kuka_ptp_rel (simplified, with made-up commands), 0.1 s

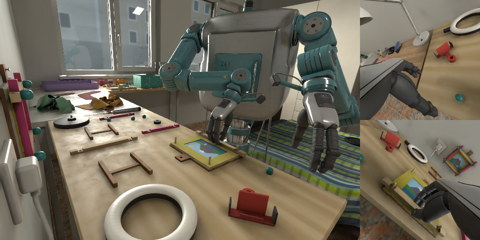R joints 61 -2 -96 102 15 -111 110, 377 61 29, 6 -1 -100, 97 -24 6, 12, tips 15 34 124, 24 60 126, 7 60 125. L joints 15 27 -7 129 8 -102 45, 449 305 88, 0 -6 -100, -88 -48 3, 90, tips 15 6 125, 24 -100 125, 6 -99 125. Torso joints 281. Base. Camera 927 299 275, -77 -56 -30, -60 80 4

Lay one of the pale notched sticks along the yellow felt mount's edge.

R: GRIP(14.5)
R: SET_thumb({thumb_x 0.0, thumb_y -1.0, thumb_z 0.2})
R: SET_index({index_x 0.1, index_y 1.2, index_z 0.1})
